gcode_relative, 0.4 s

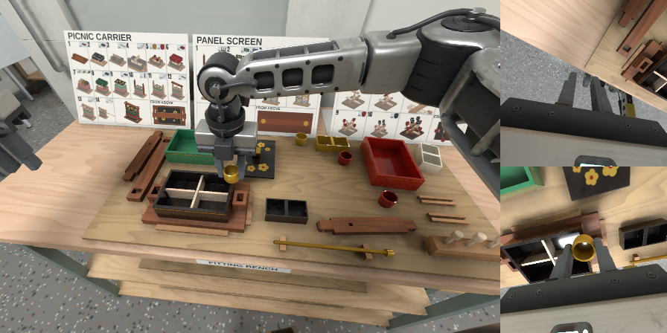R 438 -28 105, -1 -1 -100, -27 -96 1, 35. L 439 330 194, -1 0 -100, 0 -100 0, 24. Base. Head -10 46. Camera 119 -14 450, 68 -12 -72, -17 -98 0

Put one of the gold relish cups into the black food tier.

T1 G91 G1 X4.3 Y34.3 Z0.0 A0.0 B0.0 C0.0 S32.8
